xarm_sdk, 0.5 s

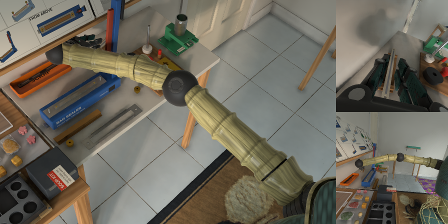R 1042 -524 67, 0 -88 -48, -100 1 -1, 25. Base. Camera 307 359 1172, 22 -55 -81, -86 -50 10
arm.set_servo_cartesian([1042.1, -524.0, 66.6, -179.3, -61.5, -91.0])
arm.set_gripper_position(186)
base.move(0.0, 0.0, 0.0)

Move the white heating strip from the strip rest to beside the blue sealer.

arm.set_servo_cartesian([1039.4, -524.0, 48.9, -179.4, -61.5, -90.8])
